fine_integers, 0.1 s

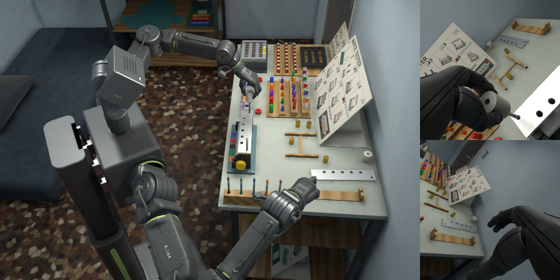R 442 -373 292, 31 14 -94, 85 40 34, 71, tips 13 -3 105, 20 81 105, 5 81 106, -8 34 56, -18 33 50. L 580 173 209, -1 -2 -100, -74 67 -1, 23, tips 12 -23 104, 21 -58 105, 6 -58 105, -9 -36 47, -18 -35 43. Base. Camera 3 -847 1190, 25 64 -72, 90 -43 -7
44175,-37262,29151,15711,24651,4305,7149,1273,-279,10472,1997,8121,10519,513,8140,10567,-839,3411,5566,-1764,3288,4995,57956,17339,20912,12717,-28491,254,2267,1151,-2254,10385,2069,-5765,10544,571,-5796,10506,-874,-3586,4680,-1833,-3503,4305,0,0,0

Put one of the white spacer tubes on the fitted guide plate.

44178,-37261,29150,15713,24650,4314,7192,1258,-273,10474,2028,8197,10574,517,8156,10567,-841,3410,5565,-1739,3291,5008,57998,17345,20198,12717,-28497,253,723,1462,-4832,9392,1817,-4178,10046,523,-4545,10055,-883,-3614,4641,-1785,-3453,4349,-13,8,2
